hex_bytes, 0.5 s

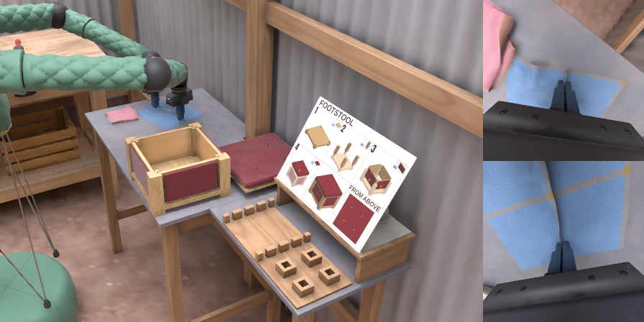R -259 1090 2101, 0 100 0, 72 0 69, 2. L -384 1090 2222, 0 100 0, 67 0 74, 2. Base. Camera 1103, 0 53 85, 100 -1 0

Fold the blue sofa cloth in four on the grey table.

80683B74377B7F7767FCA7F285070573C808831FD3800800800
